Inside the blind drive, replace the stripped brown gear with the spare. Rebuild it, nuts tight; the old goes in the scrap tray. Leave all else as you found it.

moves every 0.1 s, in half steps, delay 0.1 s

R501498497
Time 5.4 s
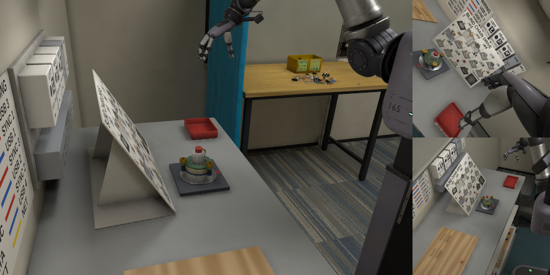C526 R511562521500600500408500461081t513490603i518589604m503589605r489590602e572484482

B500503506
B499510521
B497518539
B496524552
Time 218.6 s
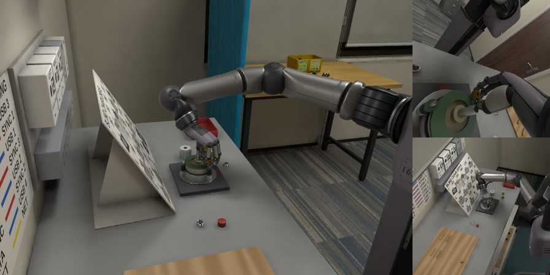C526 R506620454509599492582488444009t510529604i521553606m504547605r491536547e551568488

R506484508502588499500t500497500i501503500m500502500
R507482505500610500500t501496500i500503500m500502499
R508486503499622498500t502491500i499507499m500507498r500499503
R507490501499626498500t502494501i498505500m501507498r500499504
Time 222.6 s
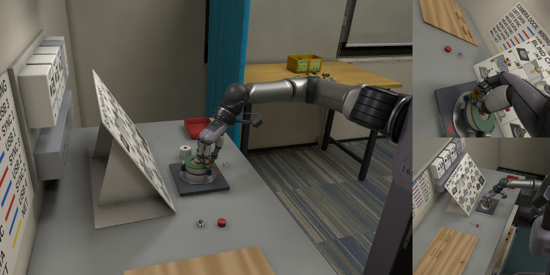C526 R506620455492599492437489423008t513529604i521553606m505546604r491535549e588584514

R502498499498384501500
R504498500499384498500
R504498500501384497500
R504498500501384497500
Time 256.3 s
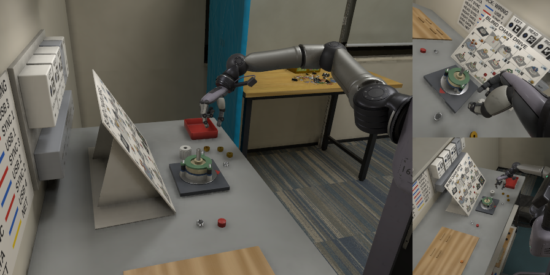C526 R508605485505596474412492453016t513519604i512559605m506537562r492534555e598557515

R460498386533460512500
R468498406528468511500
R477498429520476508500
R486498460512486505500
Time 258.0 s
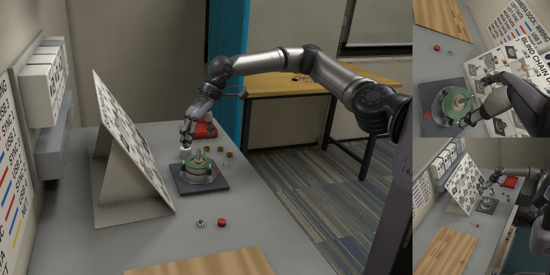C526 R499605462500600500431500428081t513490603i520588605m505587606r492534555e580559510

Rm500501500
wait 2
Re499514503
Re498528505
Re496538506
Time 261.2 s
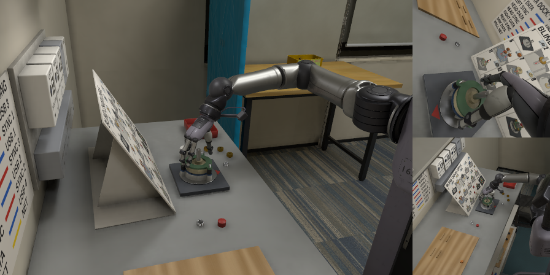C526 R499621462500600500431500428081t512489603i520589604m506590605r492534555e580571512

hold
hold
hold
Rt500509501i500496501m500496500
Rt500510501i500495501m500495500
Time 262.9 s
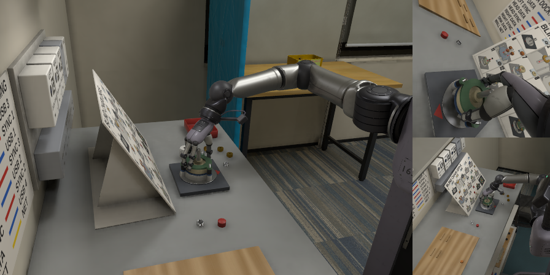C526 R499623462500600500431500428072t514499605i520583606m505582605r492534552e580572512

R499480498
R499476498i500496501r500500498
R499472498
R499462498
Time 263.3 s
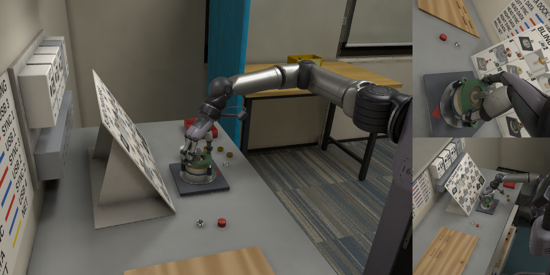C526 R499619462500600500431500428071t514499604i520583606m505582605r492534550e580572512

R501454497r500501498
R501450497
R501456497
R501470497
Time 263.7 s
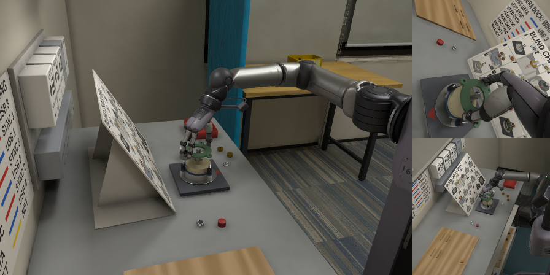C526 R499612462500600500431500428071t513499604i520583606m505583605r492535548e580571512

Rm500489500r500501499
hold
hold
hold
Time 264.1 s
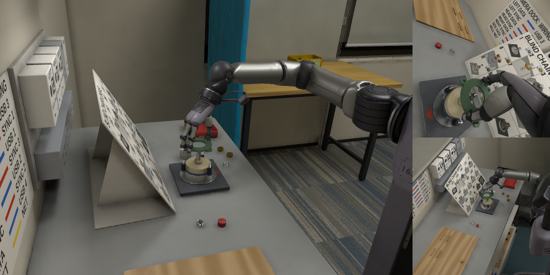C526 R499609462500600500431500428071t513500604i520583606m505583605r492536547e580571512

R505492515500504500500
R513484534500508500500
R524484569498512501500
R534490597500516500500
R541496620500520500500
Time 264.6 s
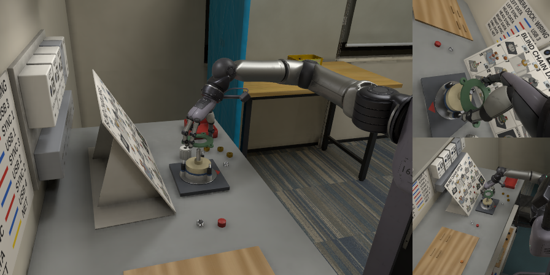C526 R500607467500600500428500430071t513500604i520583606m505583605r492536547e584571513

R544500630500522500500
R544510630501522502500
R541524620501522502500
R531548592500522500500
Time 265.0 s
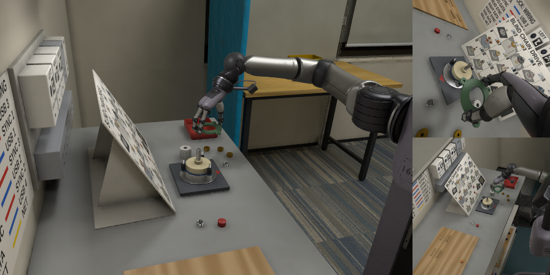C526 R508607489499600500420499440071t513500604i520583606m505583605r492536547e597571517

R522570561500518500500
R511588530500514500500
R504592512500512500500
R501580502502510499500
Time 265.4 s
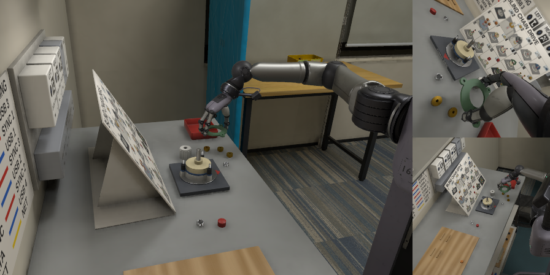C526 R512618502499600499414499449071t513500604i520583606m505583605r492536547e605573518

R501562497
R501546497
R501532497501502502500t500515500i498494501
R501520497
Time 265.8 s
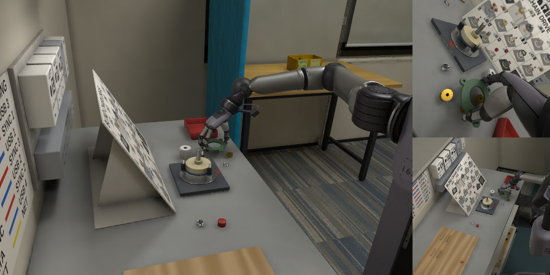C526 R512630502499600500412499453071t513500604i520583606m505583605r492536547e605574518

hold
hold
hold
R502490499
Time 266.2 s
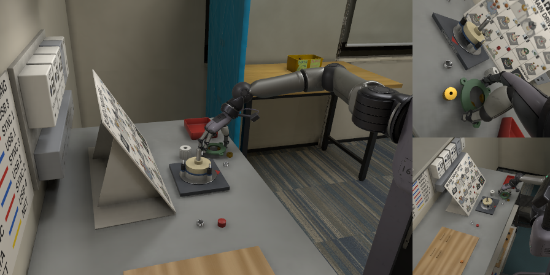C526 R512633502498600500411499453071t513499604i519583606m505583605r492536547e605575518

R504484498
R511484495
R516492492e514502502
R518498491e514504502
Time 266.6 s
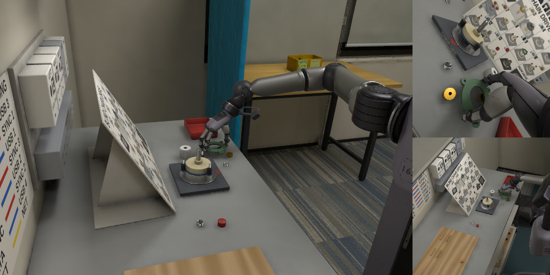C526 R513631502498600500411499454071t513499604i519583606m505583605r492536547e606574518

R515504495e512506501
R509508495
R504510498
R501508497
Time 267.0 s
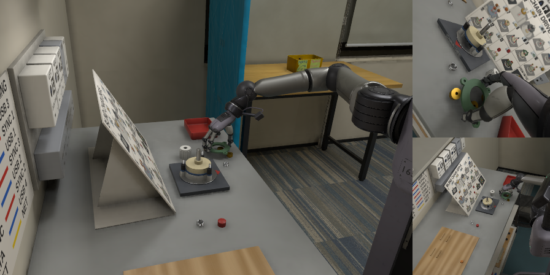C526 R515632502498600500411498454071t513499604i519583606m505583605r492536547e608575518

hold
hold
hold
R501498497500498500500t500512501i500496501m501492500
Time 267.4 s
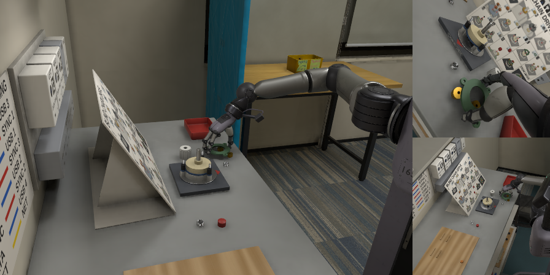C526 R516633502498600500411498454071t513499604i519583606m505583605r492536547e608575518

Rt500504500i500499500m500497500
Rt500499500i500501500m500501500
Rt500498500i500502500m500502500
Rt500497500i500503499m500503500
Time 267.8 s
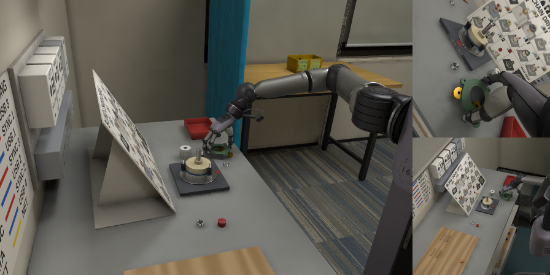C526 R516633501498600500412498453074t513498604i519585606m505584605r492536547e608575518

R499498498t500496500m500504500
R499490498t500492499i500502499m500505500r500499504
R499482498500502500500i500504499m500503500
R501474497t500496499r500499504
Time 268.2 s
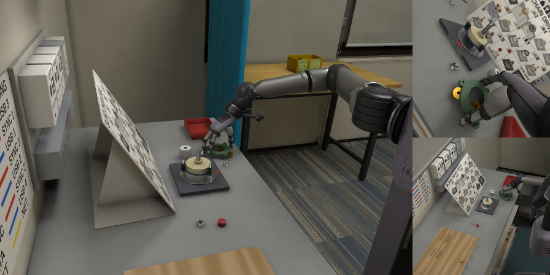C526 R516632501498600500412498453081t513491604i519584606m505589605r492535548e608575518

R502470499r500499505
R499468498
R499470498r500499504
hold
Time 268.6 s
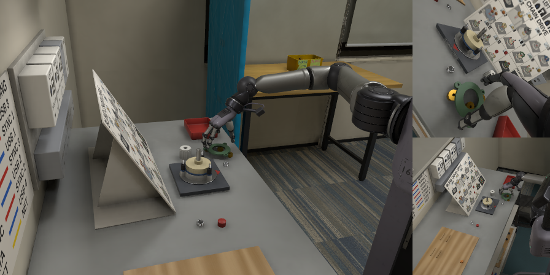C526 R516627502498600500411498454081t513489603i519588605m505590605r492534554e609574518

R501488497r500500501
hold
hold
hold
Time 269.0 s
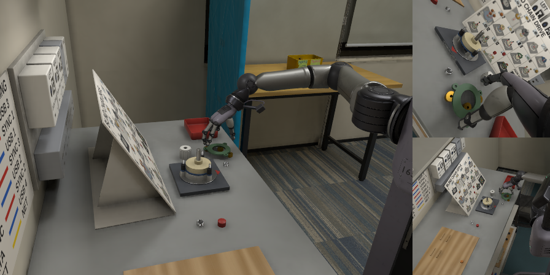C526 R516625502498600500411498454081t513489603i519588605m505590605r492534555e609573518

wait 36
R499480498500498500500t500513502i500493501m500492501
R499460498500496500500t500517502i500488501m500487501
R499432494500492500500t500515501i501489500m500488500
R495418485502490499500t500511500m500489500
R485418463501484497500t500510500i500493499m500489500
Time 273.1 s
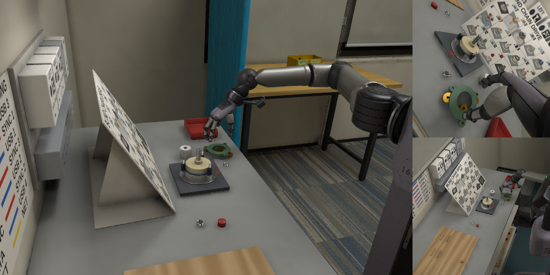C526 R516620501498600500412498452061t513503605i519576606m505578606r492534555e609572518

R474428435501478497500t500507500i500490500m500490500
R462452407499474498500i500495500m500495500
R453474389500472500500i500495500m500497500
R449492378500472500500t500502499i500500499m500498499
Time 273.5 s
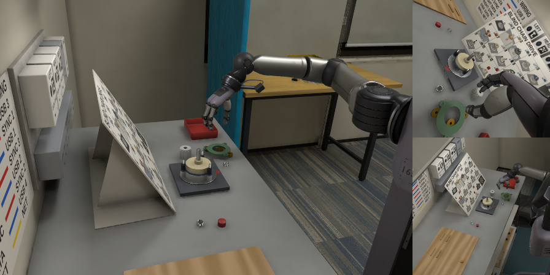C526 R512607492499600500419499442043t513512605i520568606m505567606r492534555e603570518

R448498376500474500500t500507499i500497500m500495499r500500498
R453500385500476500500t500502500m500498500r500500501
R460500399500478500500t500498500i500499500m500501500r500500501
R472508427500482500500r500500501
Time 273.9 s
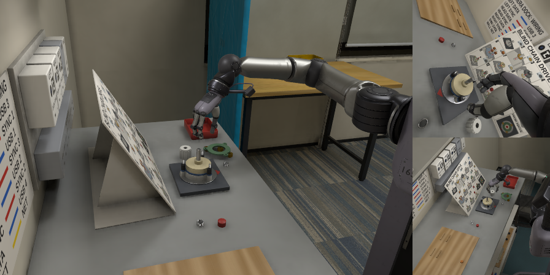C526 R503606472500600500429500430035t513517604i520566605m505564605r492534554e587571515

R483516453500488500500
R493516477
R497508490500496500500
hold
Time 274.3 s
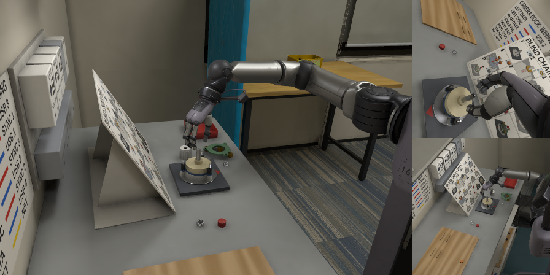C526 R499608462500600500435500424040t513513604i520565605m505566605r492534556e579572512

hold
hold
R502514499
R502528499
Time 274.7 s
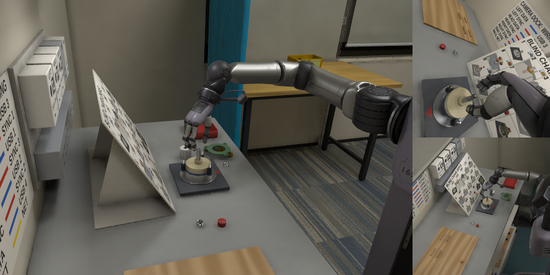C526 R499609462500600500436500423040t513513604i520566605m505566605r492534556e579572512

R502544499
R502548499
R502544499
R502536499
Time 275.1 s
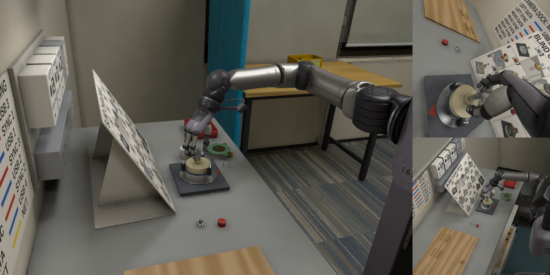C526 R499616462500600500436500423040t513513604i520566605m505566605r492534556e579572512

R501526497
R501522497
R501514497
hold
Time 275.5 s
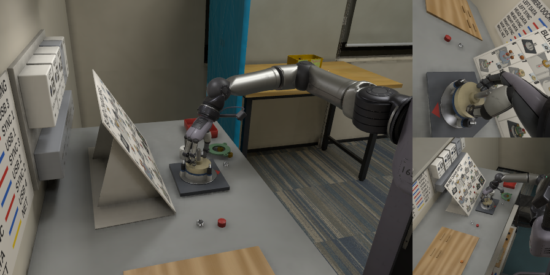C526 R499621462500600500436500423040t513513604i520566605m505566605r492534556e579572512

hold
hold
Rt500505500i500495500m500495500
hold
hold
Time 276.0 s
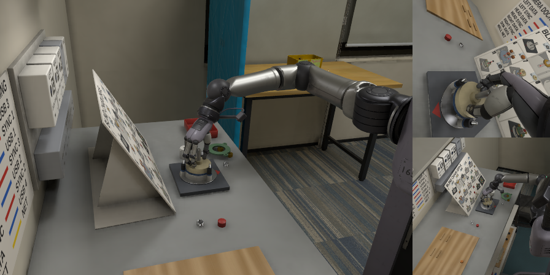C526 R499622462500600500436500423036t513515604i520563605m505564605r492534556e579572512

Rt500504500i500496500m500496500
Rt500504500i500496500m500496500
Ri500496500m500496500
Rt500504500i500496500m500496500
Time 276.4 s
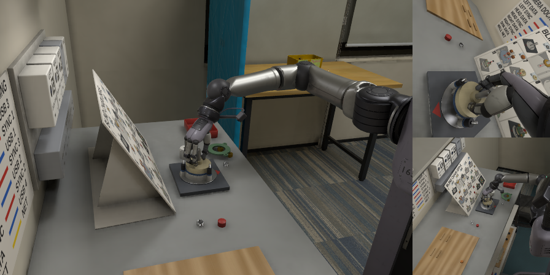C526 R499622462500600500436500423027t513519604i520558605m505558605r492534556e579572512

Rt500504500i500496500m500496500
Rt500504500i500496500m500496500
Rt500504500i500496500m500496500
Rt500501500i499500500m501500500
Rt500506498i499498499m500498499r500500499
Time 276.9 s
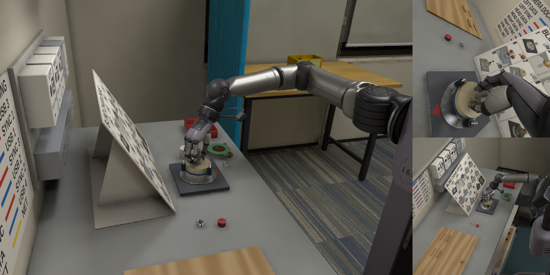C526 R499622462500600500436500423020t513522605i520554605m506554605r492534556e579572512

Rt501511497i499495499m500496498r500500497
Rt501514496i499493498m499494497
hold
Rt501513497i499493498m500493498r500500498
Rr500500498
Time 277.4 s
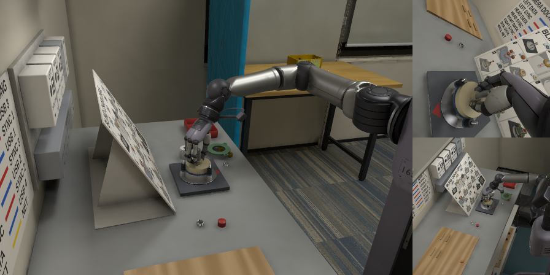C526 R499622462500600500436500423017t512524604i519553605m505553604r492534553e579572512

Rm500494498r500500498
R500494500r500500498
R501488497
R501480497t501513496r500500498
R501476497
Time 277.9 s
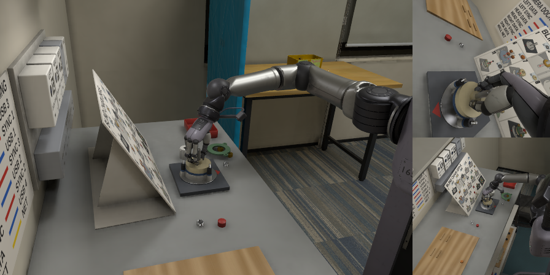C526 R499621462500600500436500423017t513524604i520554605m505553605r492534550e579572512

R502470499
R500464500r500501499
R500454500
R501444497
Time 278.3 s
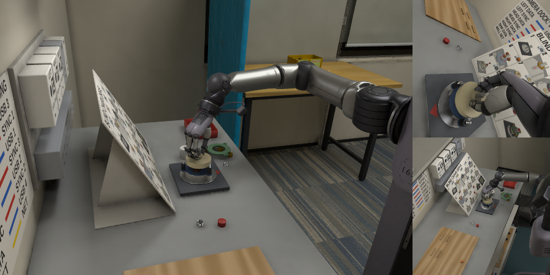C526 R499617462500600500436500423017t513524604i520554605m505553605r492534548e579572512

R501440497
R501442497r500501499
R501458497
R502476499
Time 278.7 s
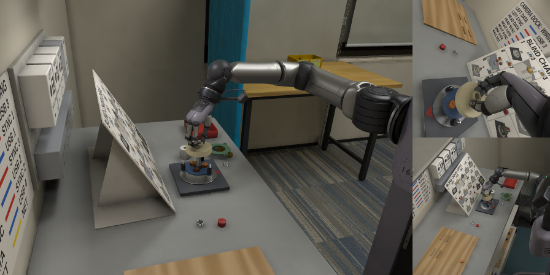C526 R499607462500600500436500423017t513524604i520554605m505553605r492535548e579572512

hold
hold
hold
R504494482500498500500
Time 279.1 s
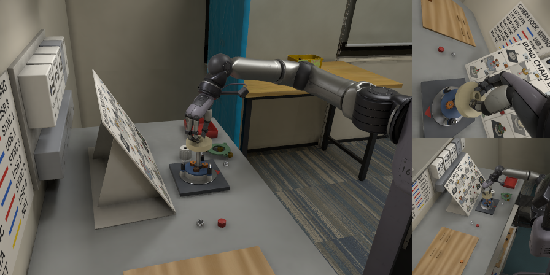C526 R499604462500600500436500423017t513524604i520554605m505553605r492536547e578572511

R510490461500494500500
R517488431500488500500
R524492405500484500500
R530500386498480501500
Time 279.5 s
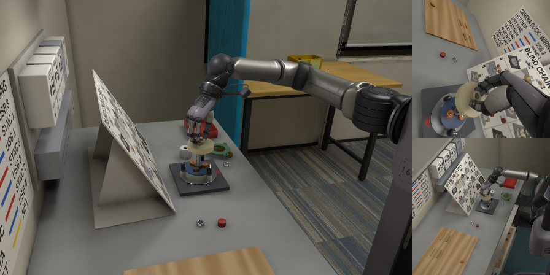C526 R501603455500600500439500421017t513524604i520554605m505553605r492536547e577572511

R532508378498478501500
R530528391497478499500
R523548412499478498500
R516570443499482498500
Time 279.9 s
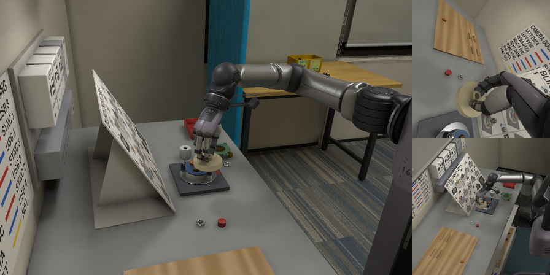C526 R506606435500600499450500413017t513524604i520554605m505553605r492536547e570573507

R509582469498484501500
R504588487498488501500
R502586495498490501500
R502572499500492500500
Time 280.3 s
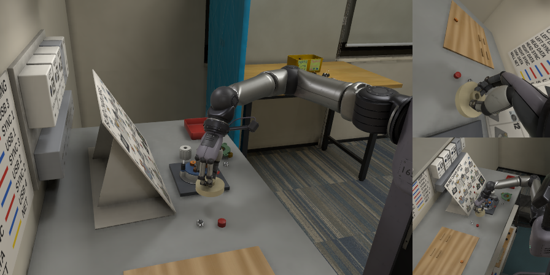C526 R507620430501600499458499409017t513524604i520554605m505553605r492536547e567574505

R502554499500494500500
R502538499
R502528499
R502518499
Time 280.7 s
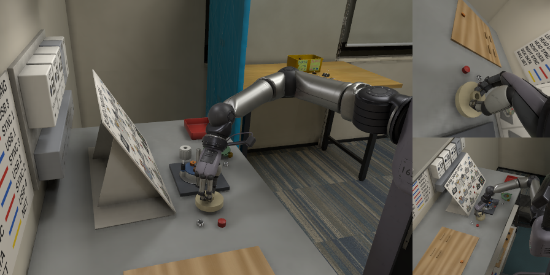C526 R507629430501600498461499408017t513524604i520554605m505553605r492536547e566575504

hold
hold
hold
Rt500509497i500494498m500495498
R500498500500498500500t500503499i500498499m500498499
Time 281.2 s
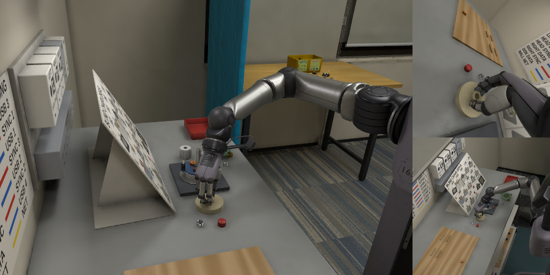C526 R507631430501600499461499408017t513524604i520554605m505553605r492536547e566575504

Rt500499500i500501500m500501500
R500498500500500500500t500498500i499503500m500503500
Rt500497500i499504500m500504500
R501498497t500496500i500504500m500504500
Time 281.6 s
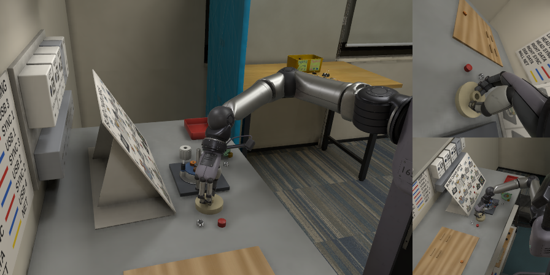C526 R507631430501600498462499408021t513522604i520556605m505555605r492536547e566575504

R501488497t500492500i500509500m500509500r500499504
R501476497
R502458499m500506500r500499505
R502442499500502500500r500499505
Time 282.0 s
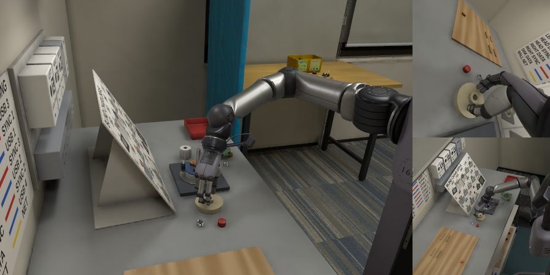C526 R507629430501600498461499408037t513515604i519564605m505564605r492535551e566575504

R500420500500506500500
R500406504500510500500
R495402525503514501500r500500501
R490412550503518501500e525488514
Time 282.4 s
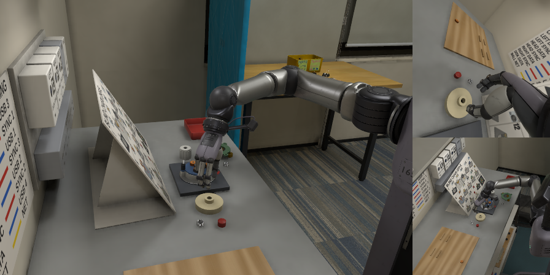C526 R507615430501600498458499409039t513514604i519565605m505565605r492534555e567574505

R478438585503524501500e539488523
R473464610500528500500e545488527
R471486620500528500500e548492527
R473494615502526499500
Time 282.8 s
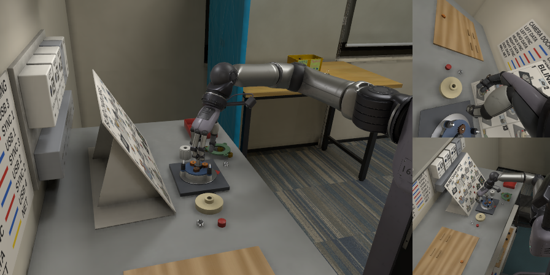C526 R503605445500600499445499416039t513513604i519565605m505565605r492534555e572572508

R476498590503520501500
R483498565503514501500
R491498536501508502500
hold
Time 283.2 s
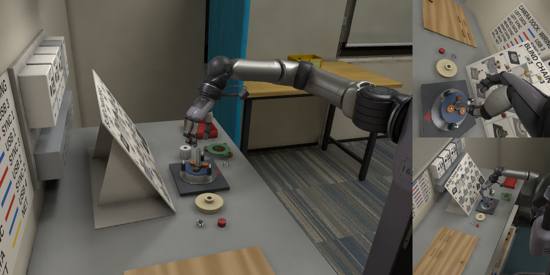C526 R499605461500600500436500423039t513513604i519565605m505565605r492534555e578572511

hold
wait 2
Rt500497501i500504501m500496499
Rt500490501i498512501m499483490
Rt500482500i495519500m499473473
